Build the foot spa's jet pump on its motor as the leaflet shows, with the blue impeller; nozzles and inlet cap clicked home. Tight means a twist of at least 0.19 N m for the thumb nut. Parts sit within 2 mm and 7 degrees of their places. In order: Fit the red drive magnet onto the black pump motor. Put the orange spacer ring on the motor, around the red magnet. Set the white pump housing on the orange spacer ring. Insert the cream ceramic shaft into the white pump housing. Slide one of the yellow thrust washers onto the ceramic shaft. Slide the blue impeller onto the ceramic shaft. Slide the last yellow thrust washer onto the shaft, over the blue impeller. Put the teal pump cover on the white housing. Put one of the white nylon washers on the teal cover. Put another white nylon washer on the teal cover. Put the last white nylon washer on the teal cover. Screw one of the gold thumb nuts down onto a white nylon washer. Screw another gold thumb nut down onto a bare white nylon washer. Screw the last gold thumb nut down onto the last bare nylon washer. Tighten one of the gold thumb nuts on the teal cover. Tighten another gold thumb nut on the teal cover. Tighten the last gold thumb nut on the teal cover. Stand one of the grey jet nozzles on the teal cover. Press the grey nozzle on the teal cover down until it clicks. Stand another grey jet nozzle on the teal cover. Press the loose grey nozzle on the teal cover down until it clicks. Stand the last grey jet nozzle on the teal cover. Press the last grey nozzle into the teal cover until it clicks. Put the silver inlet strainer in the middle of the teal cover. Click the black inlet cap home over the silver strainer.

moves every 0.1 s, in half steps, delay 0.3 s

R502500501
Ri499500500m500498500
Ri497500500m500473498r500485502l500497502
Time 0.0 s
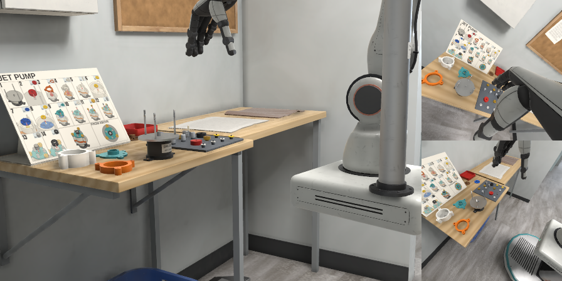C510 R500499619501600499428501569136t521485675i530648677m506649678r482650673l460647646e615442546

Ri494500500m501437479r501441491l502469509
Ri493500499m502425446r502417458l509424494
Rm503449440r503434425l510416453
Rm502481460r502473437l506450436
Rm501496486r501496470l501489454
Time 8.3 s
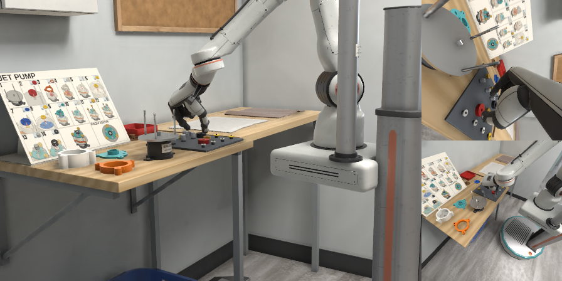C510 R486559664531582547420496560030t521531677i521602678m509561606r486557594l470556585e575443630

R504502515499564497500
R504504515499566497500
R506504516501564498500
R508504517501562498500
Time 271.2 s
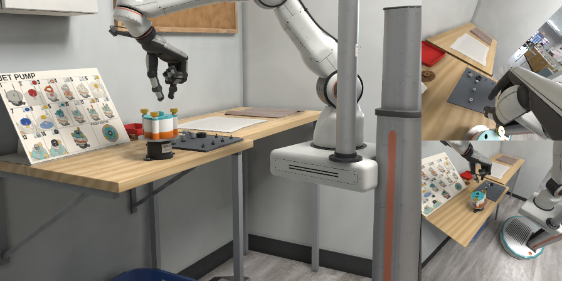C510 R464534656503600503571496570008t522545677i523587678m509562606r486557594l469556585e544457632

R508530526500510500500i499502500
R506534520502508501500
R506536516502506501500
R505534513500506500500
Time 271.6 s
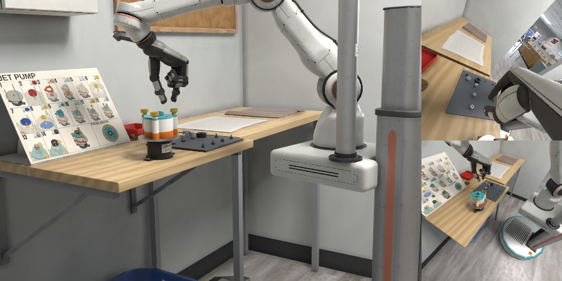C510 R465538664504600502578495562007t521546677i523587678m508562606r486557594l470556585e541459635

R505536513
R503538508500502500500
R504538502
R503540499
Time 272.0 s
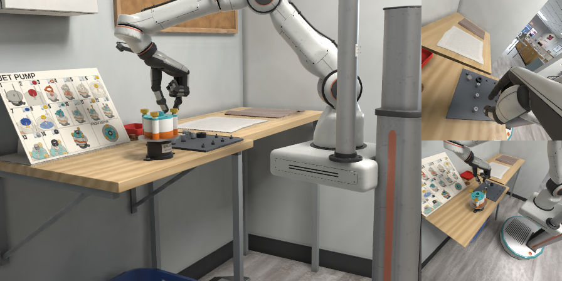C510 R466546667505600502581495558007t521546677i523586678m508562606r486557594l470555585e539461637

R502538501
R503530499i500501500
R504522500
R503518499m499500500
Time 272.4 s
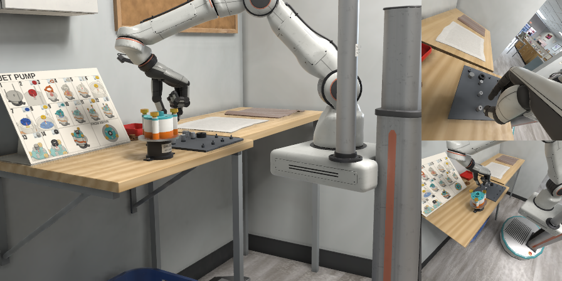C510 R466556668505600502581494558007t521546677i523586678m508562606r486557594l470555585e537463637

R502518501
R502514501
R504510500i500501501
R503504499m499500500
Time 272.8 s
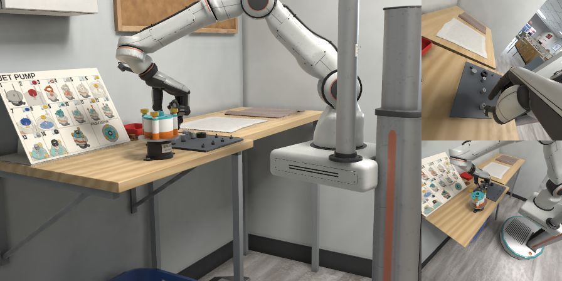C510 R466561668505600502581494558007t521546677i523586678m508562606r486557594l470555585e536464637

R502500501i501501500
hold
Rm499500500
R503498499i501501500
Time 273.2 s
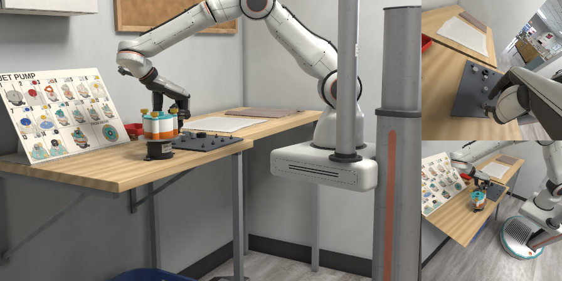C510 R466564668505600502581494558008t521546677i523587678m507562606r486557594l470555585e535465637

hold
Ri500501500m499499499
hold
R504500502
R504512502m499500500
R504526502i500501501
R504526500m499500500
